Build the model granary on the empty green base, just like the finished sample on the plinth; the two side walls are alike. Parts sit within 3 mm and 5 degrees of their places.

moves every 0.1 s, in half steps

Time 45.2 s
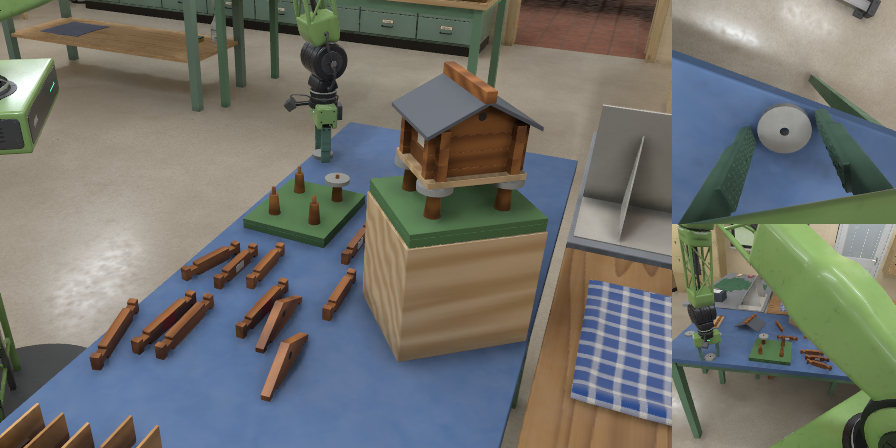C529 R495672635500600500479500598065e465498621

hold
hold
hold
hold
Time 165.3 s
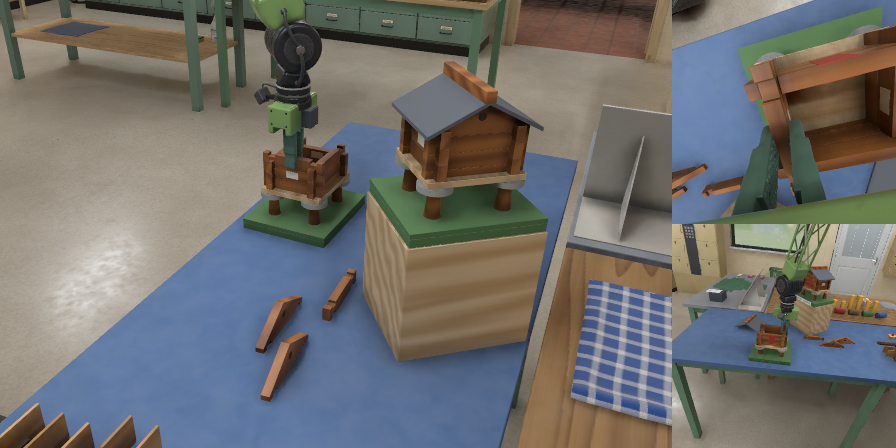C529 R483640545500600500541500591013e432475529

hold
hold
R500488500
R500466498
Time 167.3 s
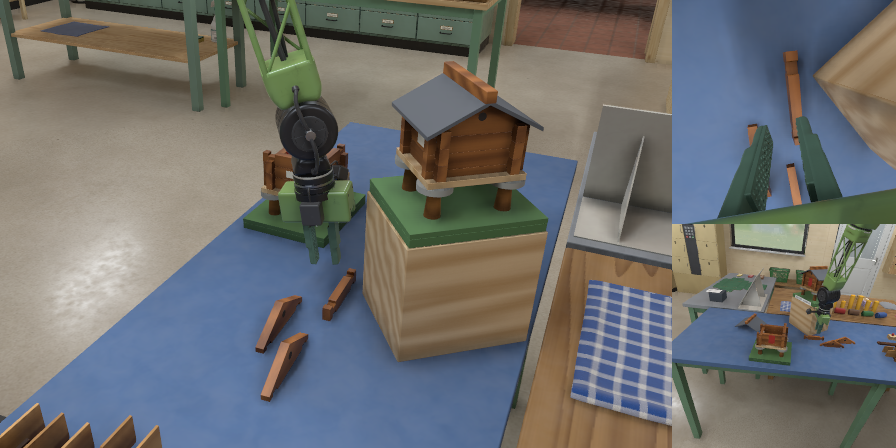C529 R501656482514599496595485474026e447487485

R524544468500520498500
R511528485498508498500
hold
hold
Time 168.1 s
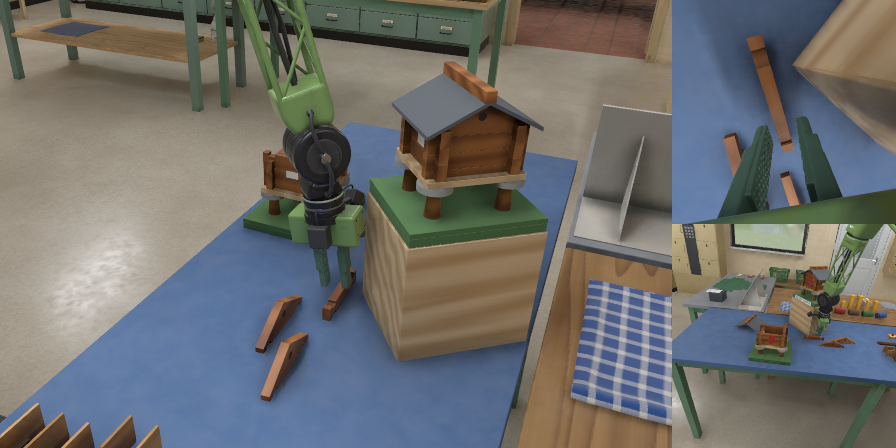C529 R504662478515599494592484465026e450493483

R500540500
R500544500
R500532500
R500520500
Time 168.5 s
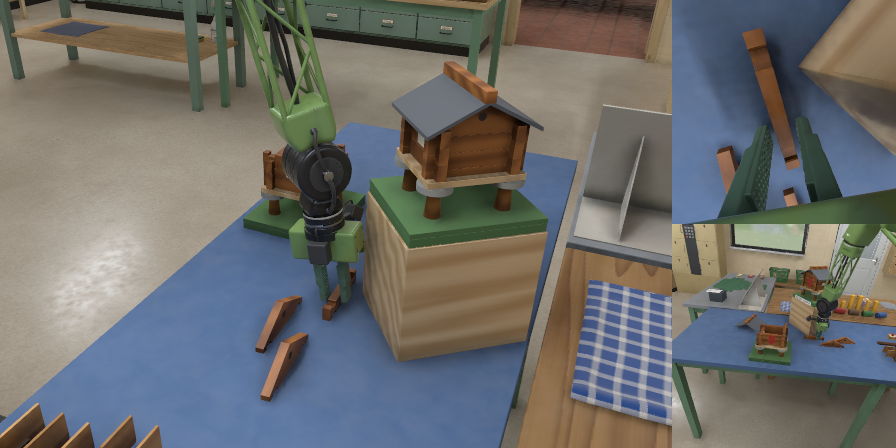C529 R504670478515599494592484465026e454500483

R500514500
R498506500
hold
R500500500
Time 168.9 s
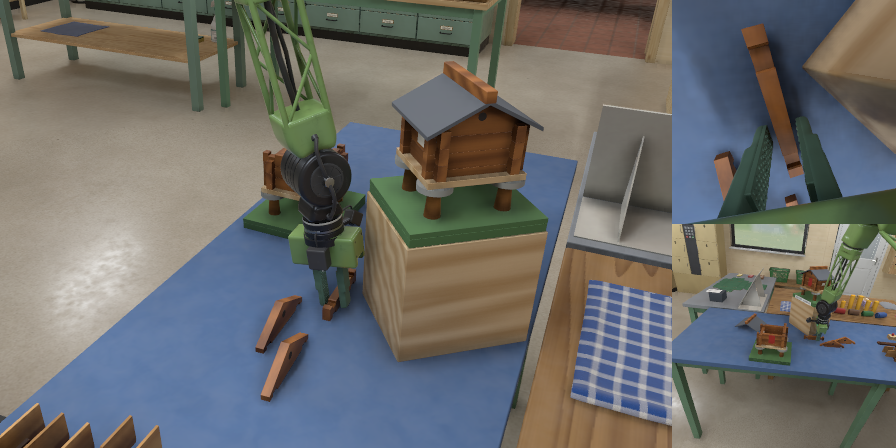C529 R504672478515599494592484465026e455501483

R500500500500500500474
hold
hold
hold
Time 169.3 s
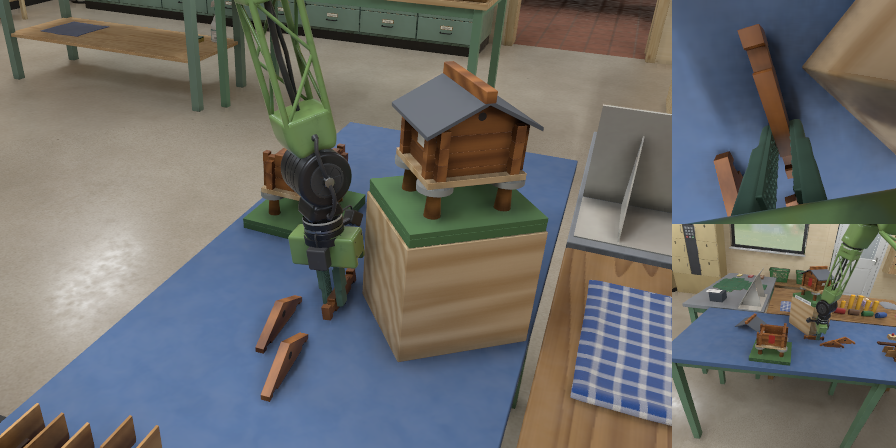C529 R504672478515599494592484465014e455501483

hold
hold
R500476500
R500450500
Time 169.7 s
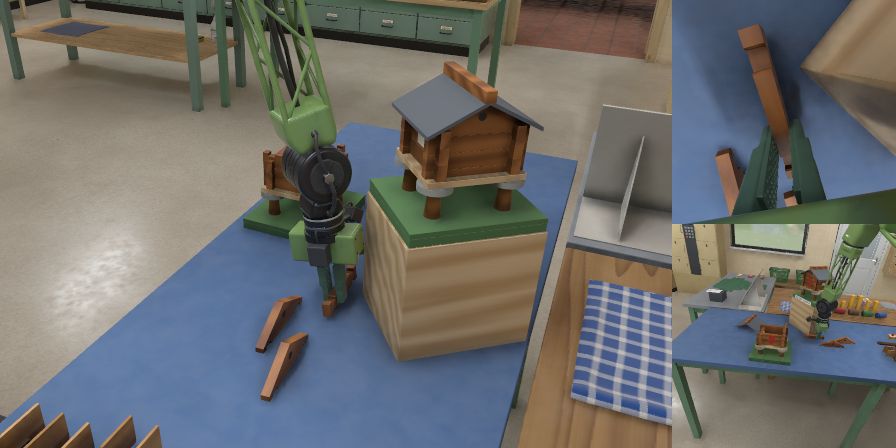C529 R504669478515599494592484465013e454500483

R500420500
R500402500
R500388500
R500384504
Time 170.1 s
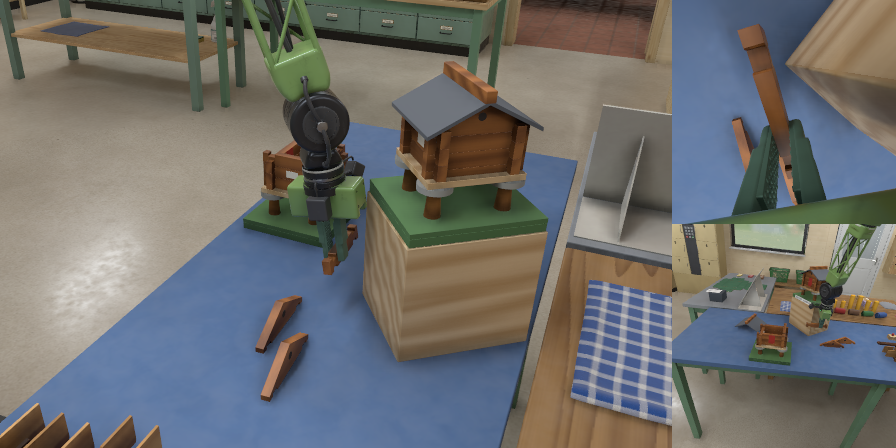C529 R504647478515599494592484465013e444484483

R505388514500496502500
R508392528500490502500
R511406549500478502500
R515426569502468504500
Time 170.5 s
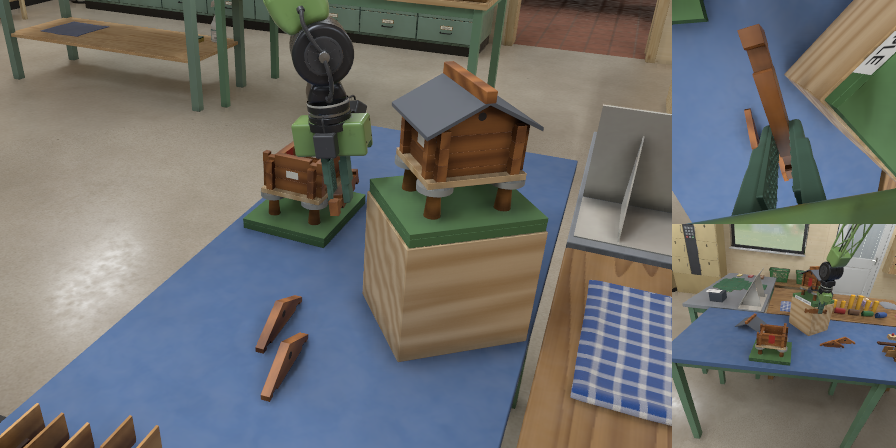C529 R506625486515599496596485477013e433468487

R520452589502458506500
R525474602500450506500
R524490613500446506500
R518498617500446506500
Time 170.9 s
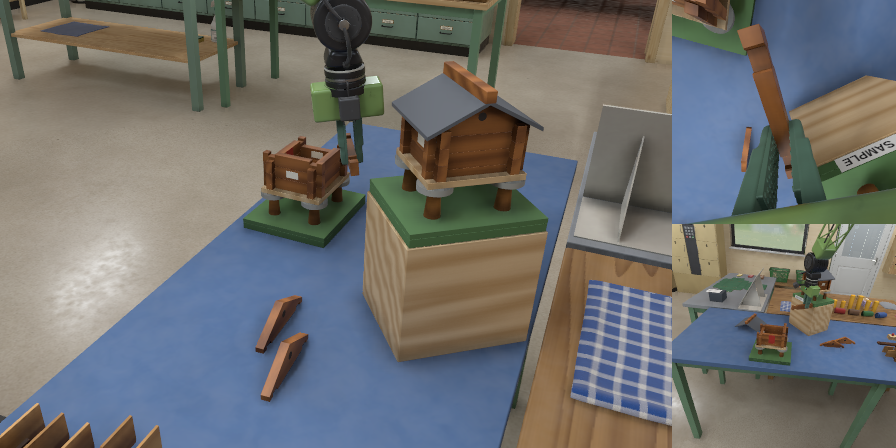C529 R510620509510599501598490514013e431467499

R510502616500446506500
R502504616500446504500
R492504615498444504500
R484502615498444506500
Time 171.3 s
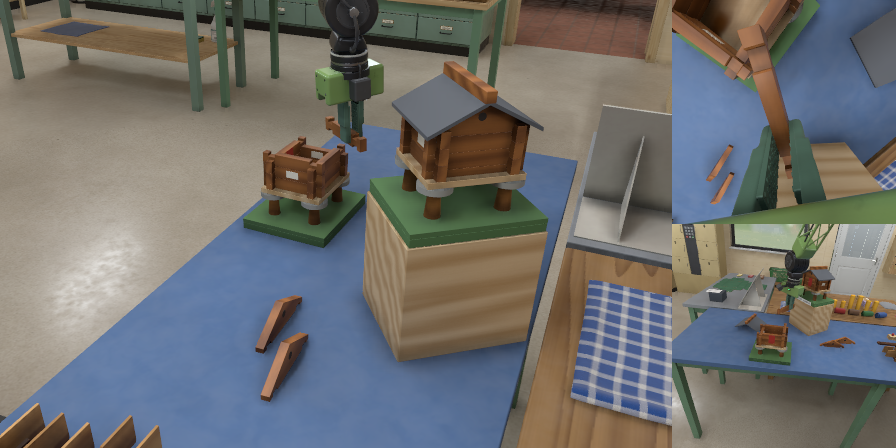C529 R509620534505600503584494553013e432470514

R476500614496446504500
R470502610496446504500
R465502607496446504500
R469504600496450504500
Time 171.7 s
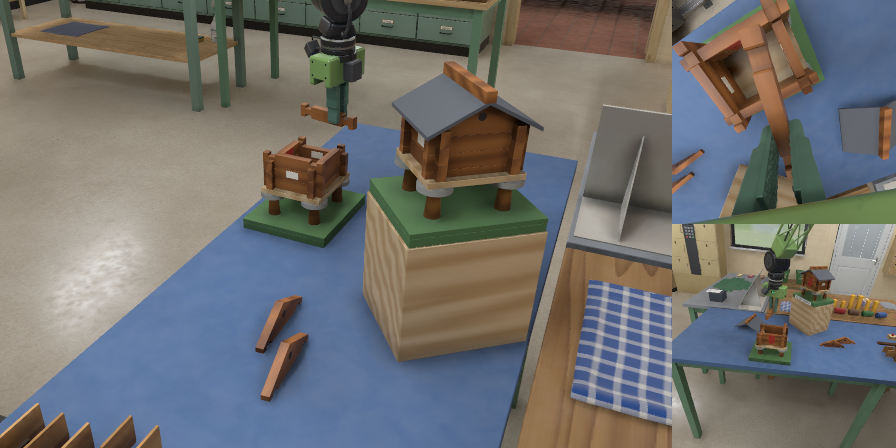C529 R503621558501600501556498583013e429471530

R476502580498462502500
R482500557498474502500
R490500529500486502500
hold
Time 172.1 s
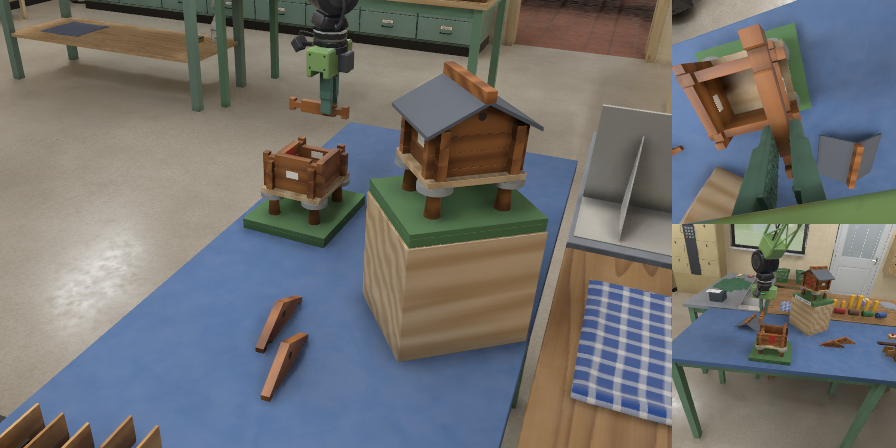C529 R499621568500600500542500591013e427473539

hold
hold
R500524500
R498546500
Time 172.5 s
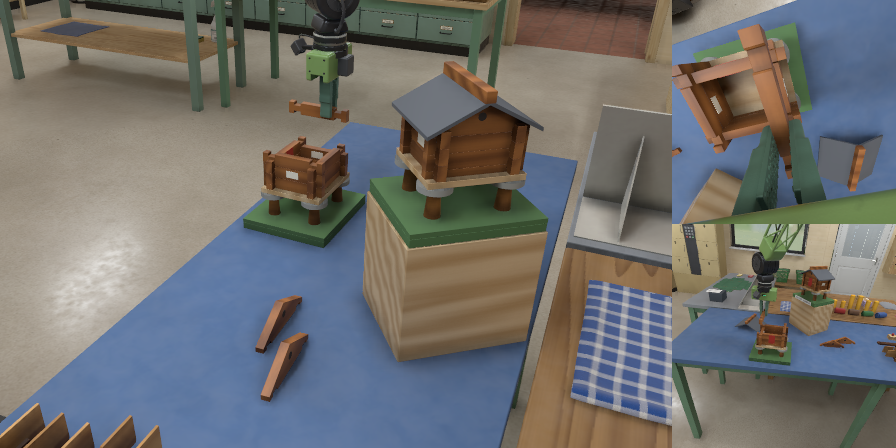C529 R499624568500600500542500591013e427474539

R500558502
R500554500
R500546500
R500534500
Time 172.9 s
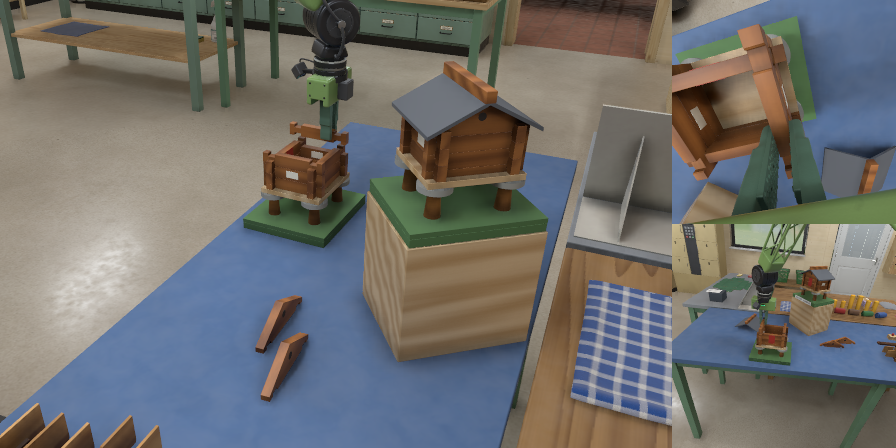C529 R499635568500600500542500591013e432481541

R498522500
R500516500
R500516500
R500516500
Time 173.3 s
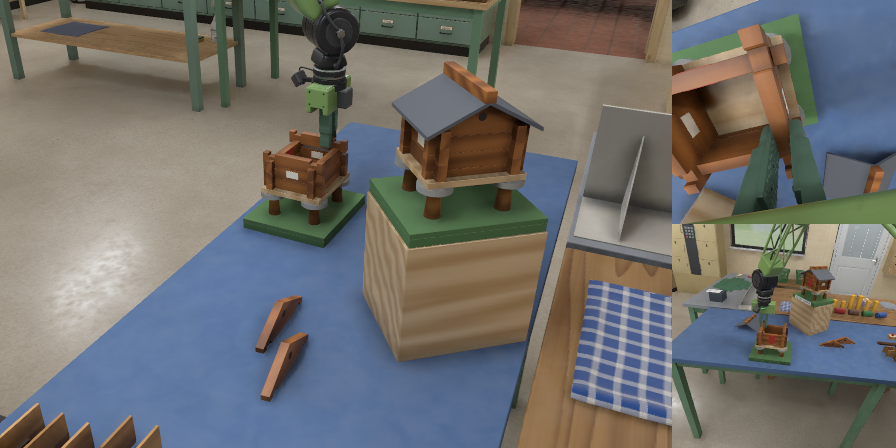C529 R499639568500600500542500591013e434484542

R500512500
hold
hold
R500502500500500500510
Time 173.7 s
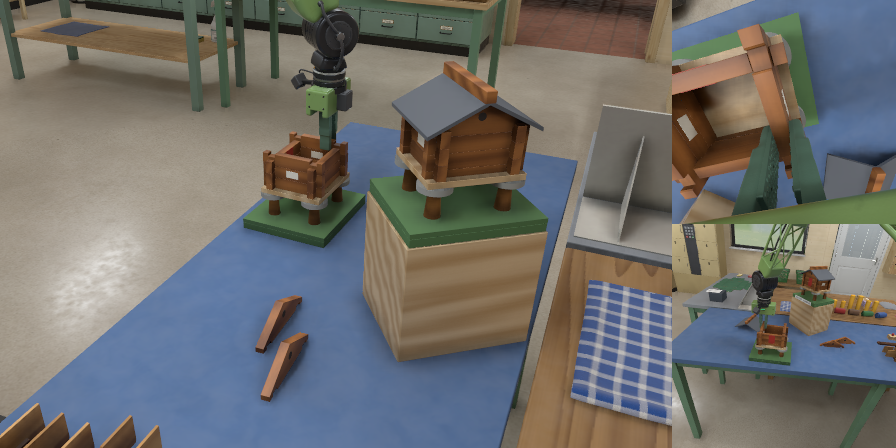C529 R499640568500600500542500591013e434484542

hold
hold
hold
R500496500
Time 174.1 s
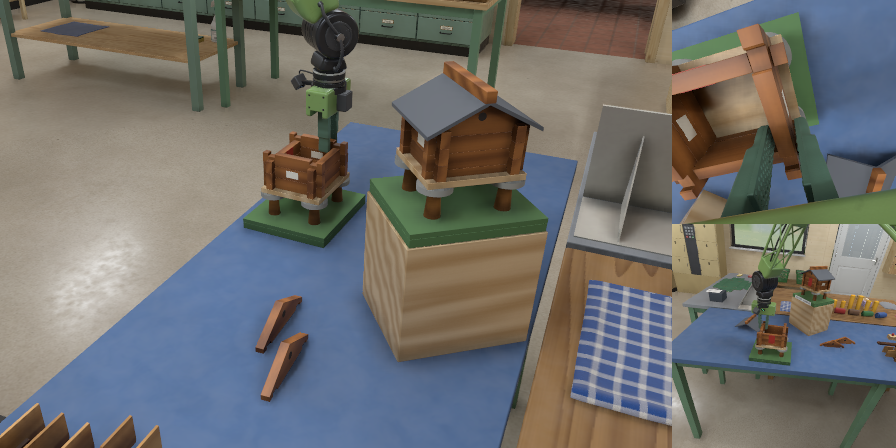C529 R499640568500600500542500591023e435484542

R500478498
R502456494
R502444476500508500500
R503450454500518500500
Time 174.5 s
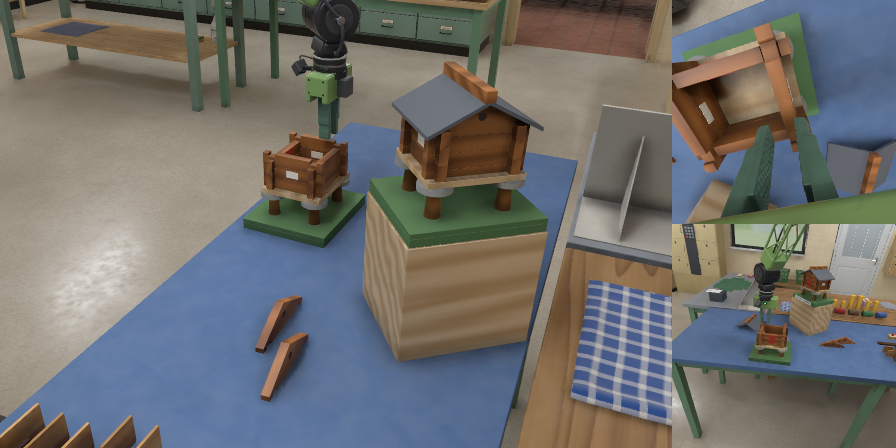C529 R499631565500600500546500589023e432479539

R505466425500532500500
R507482403500542500500
R508502387500546502500
R506512383500550502503
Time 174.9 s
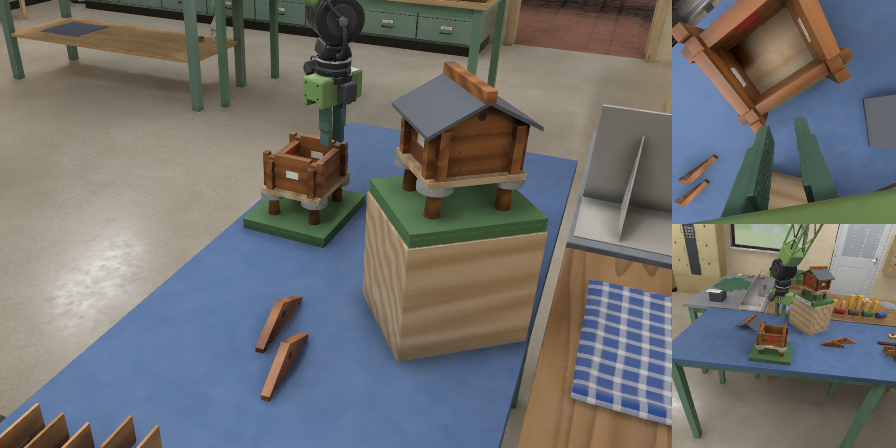C529 R501628543500600501571500570023e432474526

R502518384500550500503
R496520384498550500500
R490522384498550500500
R482522385500550500500
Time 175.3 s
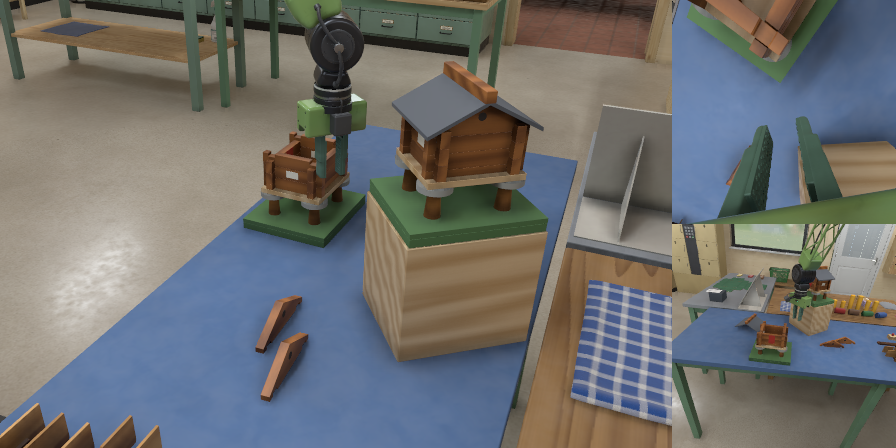C529 R500633518500600500592500539026e436474510

R474520386500550500500
R468522386498550500500
R462524390498548500500
R458524393500548500500
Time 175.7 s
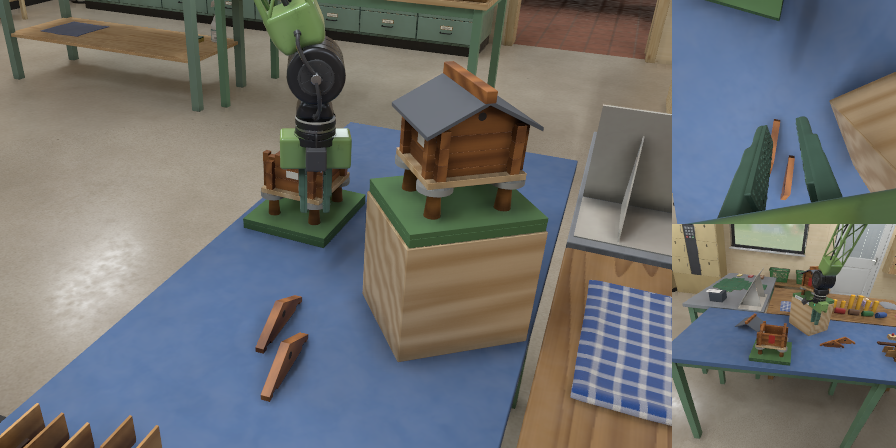C529 R493638493500600500600500502026e437474494

R455530395500548500500
R455540401498546500500
R462556416498540500500
R469566434500532500500
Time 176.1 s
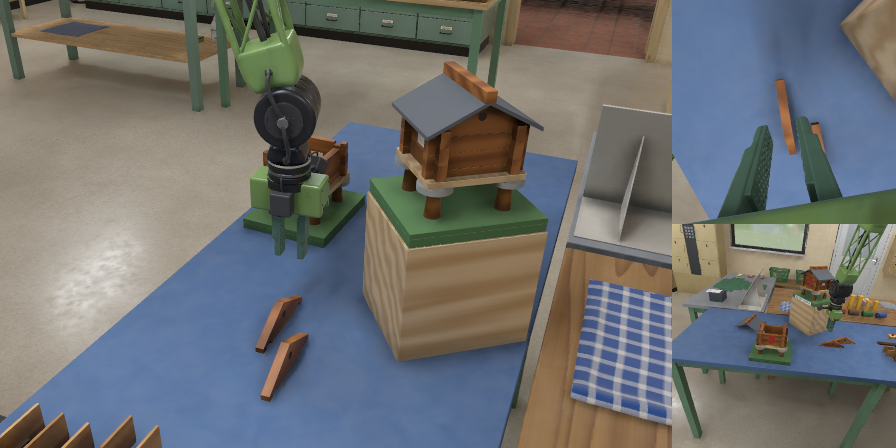C529 R485648473500600500595500470026e439477478

R481566459500518500500
R491554481
R496530496498502500500
R500510500
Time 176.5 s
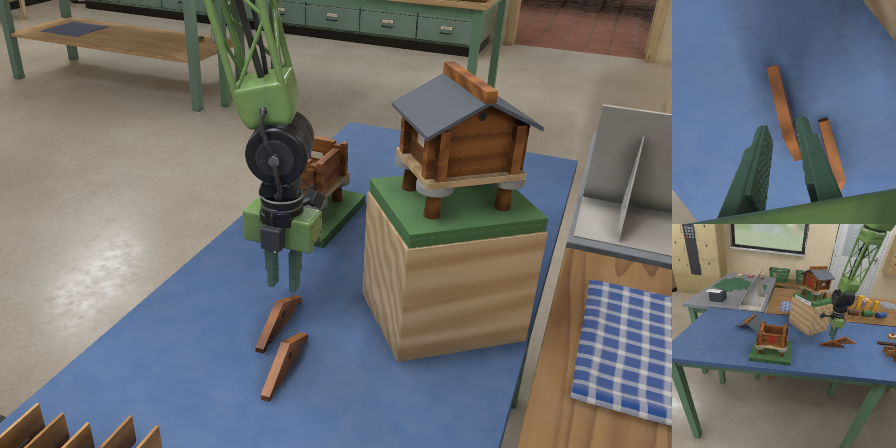C529 R483657469500600500593500464026e445485473

R500500500500500500500
hold
hold
R500526500
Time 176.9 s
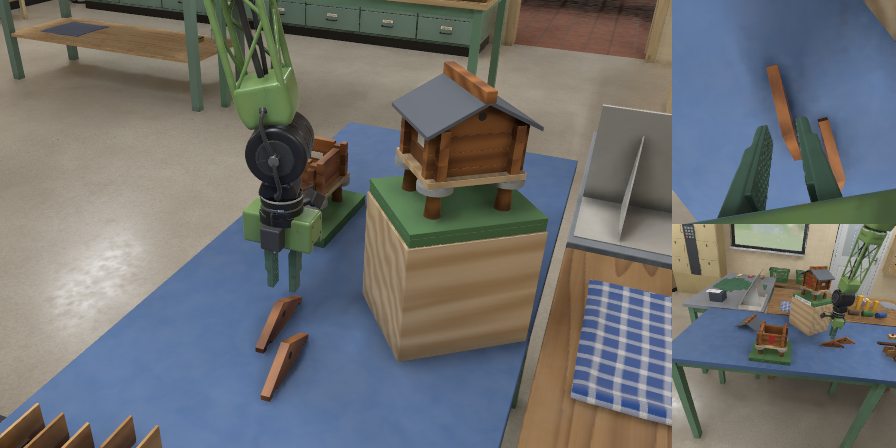C529 R483658469500600500593500464026e445485473

R500554500
R502560500
R500544500
R500528500
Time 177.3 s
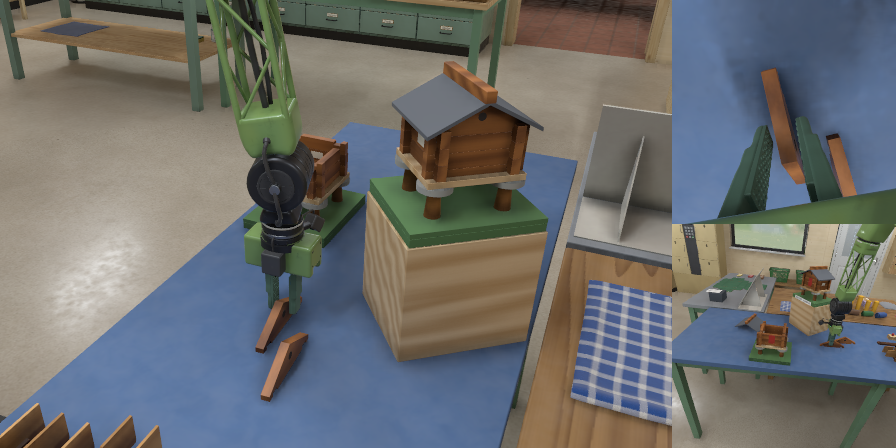C529 R483669469500600500593500464026e450494472

R502518500
hold
hold
R500500500500500500474
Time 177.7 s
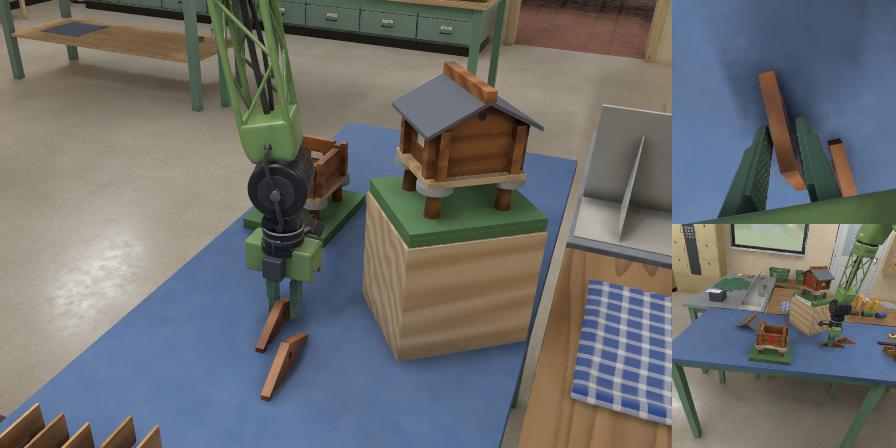C529 R483670469500600500593500464026e451496472

hold
hold
hold
hold
hold
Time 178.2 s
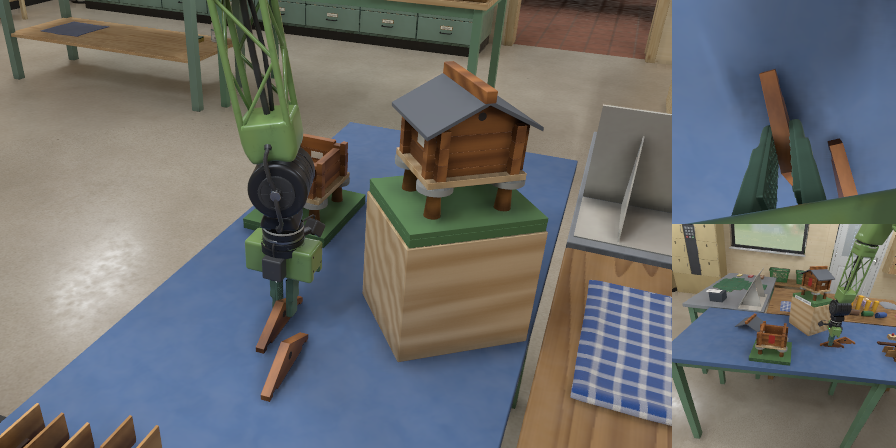C529 R483671469500600500593500464013e451496472

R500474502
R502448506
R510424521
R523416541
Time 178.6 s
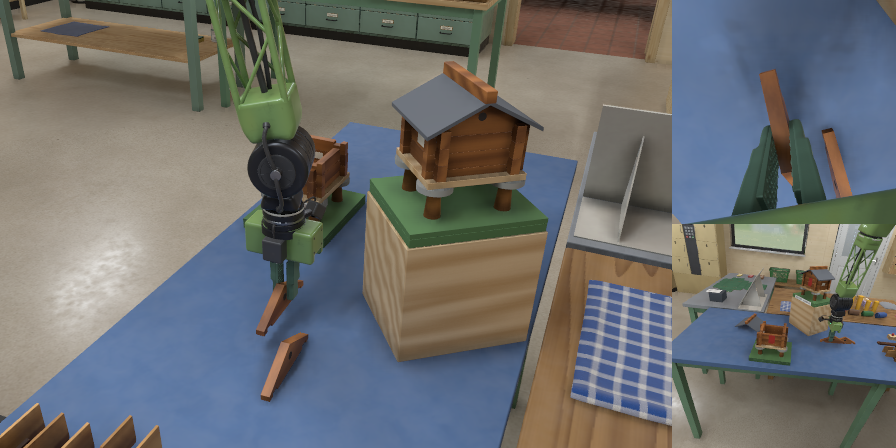C529 R484661471501600500593500464013e447488475

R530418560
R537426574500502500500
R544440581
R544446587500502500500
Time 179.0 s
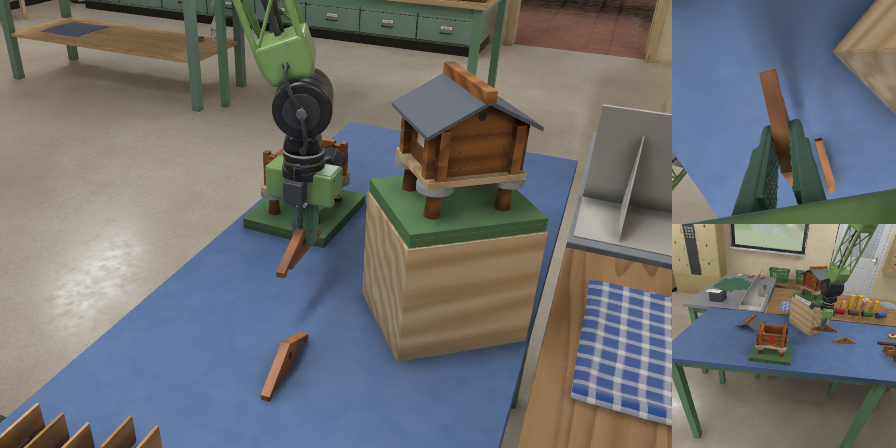C529 R492645486500600500593500463013e440478487

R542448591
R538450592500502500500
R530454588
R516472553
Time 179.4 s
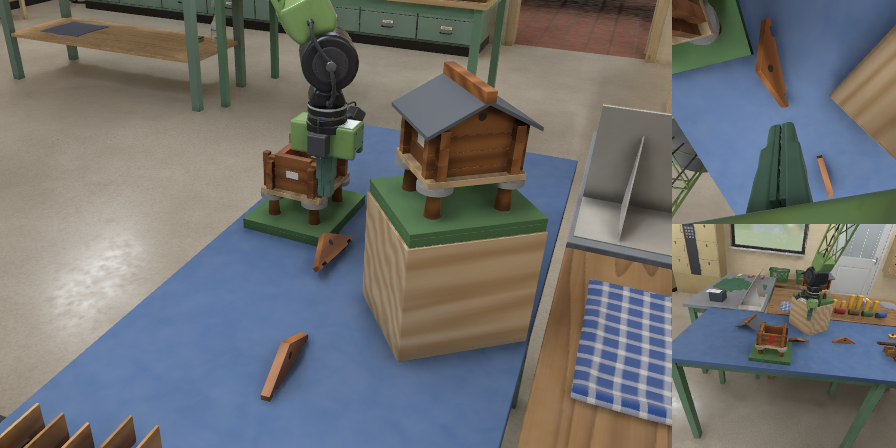C529 R499634506500600499593500462000e437474501

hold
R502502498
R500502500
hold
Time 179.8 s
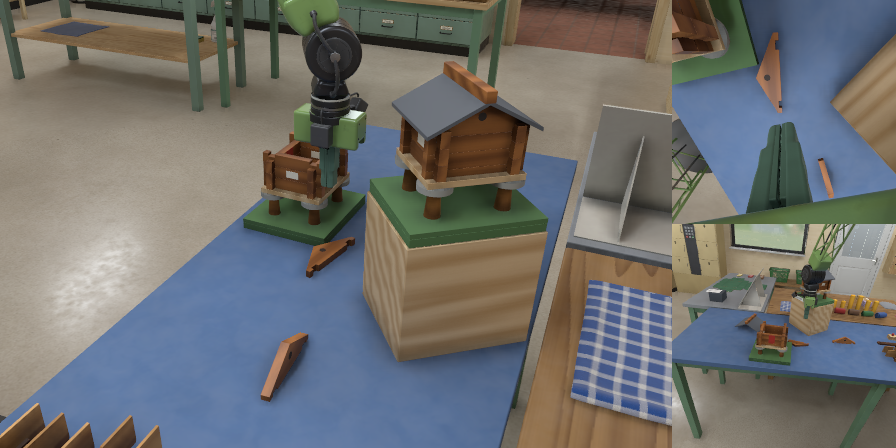C529 R500633508500600500593500462000e436473502

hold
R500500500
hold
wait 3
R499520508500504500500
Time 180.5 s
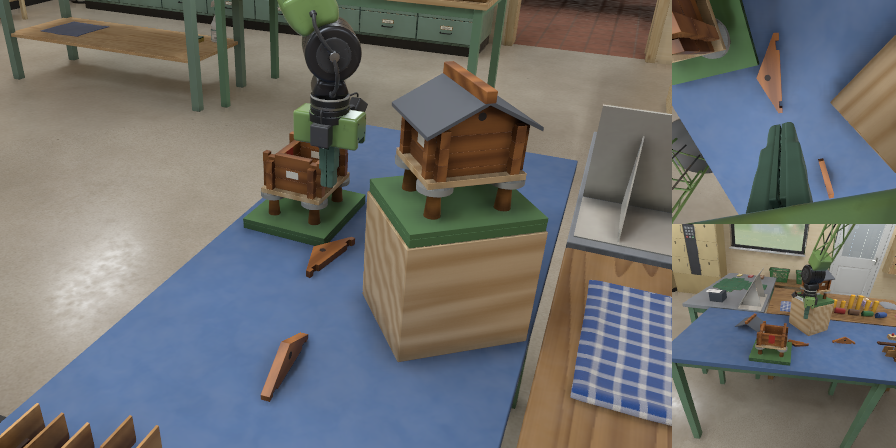C529 R500633508500600500593500462000e436473502

R497542518500508500532
R496568528500514500500
R492582535500518500540
R492594533500518500540
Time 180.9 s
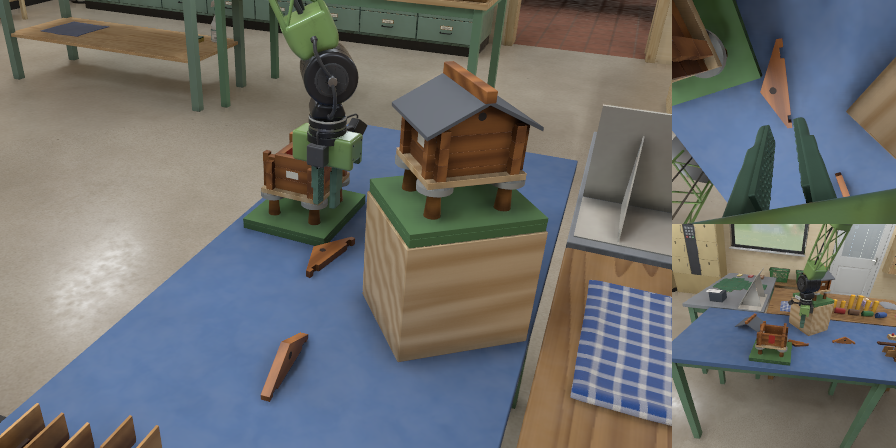C529 R499646514500600500588500453029e442482507

R496594524500518500500
R497576514502516500500
R499554508502512500500
R500528502
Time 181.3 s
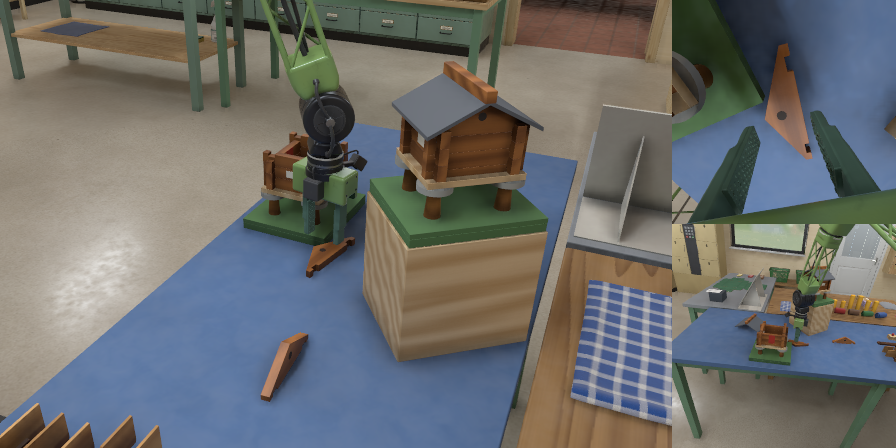C529 R498662517500600500582500443055e450495510

hold
R500500500
hold
R500504500
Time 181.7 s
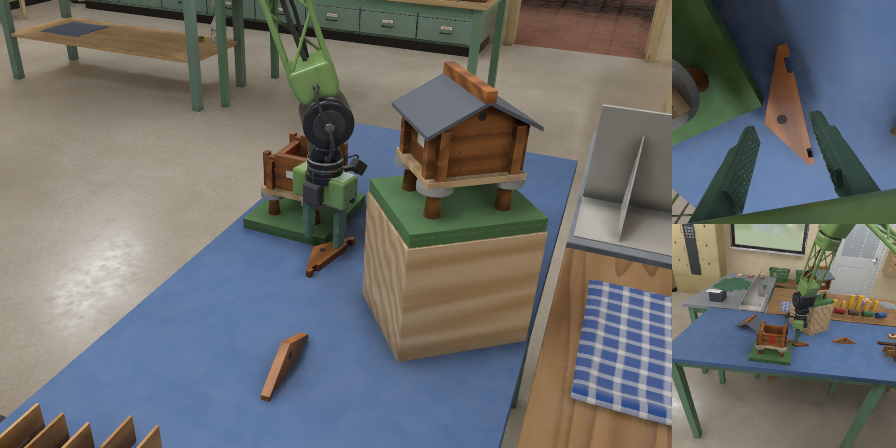C529 R498664517500600500582500443055e450496510

R498518500
R498534500
R500538500
R502530500
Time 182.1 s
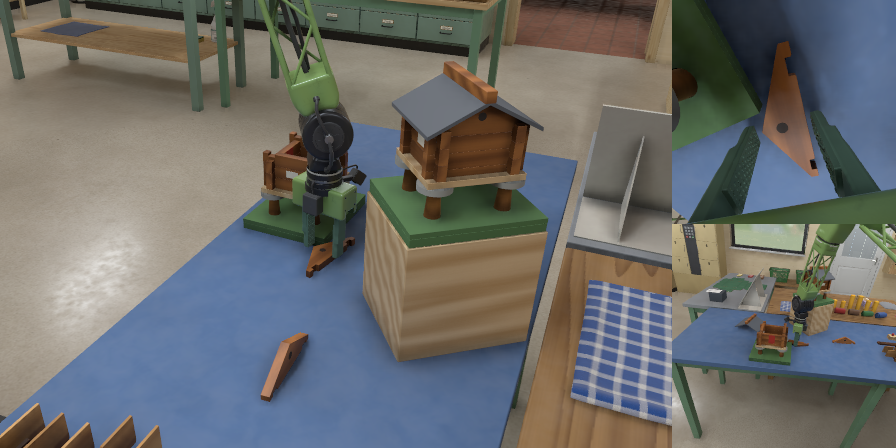C529 R498670517500600500582500443055e453500511

R500518500
R500510500
hold
hold
